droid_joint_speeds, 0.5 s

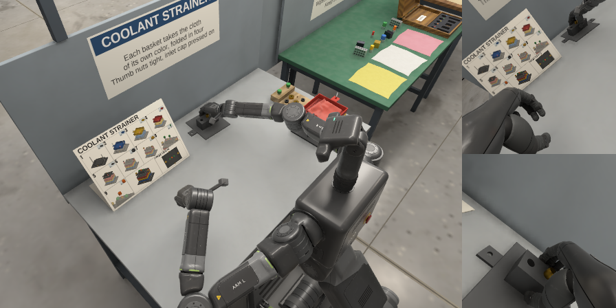R joints 90 9 -115 30 75 -26 44, 795 -157 32, 29 0 -96, 96 1 29, 43, tips 18 17 124, 20 76 125, 3 75 125, -13 75 121, -28 77 109. L joints 55 76 -32 131 76 -80 42, 398 281 162, -1 -9 -100, -99 17 0, 28, tips 15 -25 124, 24 -68 125, 6 -69 125, -10 -40 66, -22 -39 59. Torso joints 270. Base. Camera -143 674 1188, 45 -49 -75, -73 -68 0

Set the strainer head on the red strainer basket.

[0.08, 0.05, 0.01, 0.13, -0.04, -0.06, 0.06, 0.71, -0.002, 0.002, 0.000, 0.000, 0.000, 0.000, 0.000, 0.000, 0.000, 0.000, -0.002, 0.001, 0.000, 0.000, 0.000, 0.00, 0.01, 0.00, 0.00, 0.00, 0.01, 0.00, 0.70, 0.000, 0.000, 0.000, 0.000, 0.000, 0.000, 0.000, 0.000, 0.000, 0.000, 0.000, 0.000, 0.000, 0.000, 0.000, 0.000, 0.000, 0.000, 0.000]
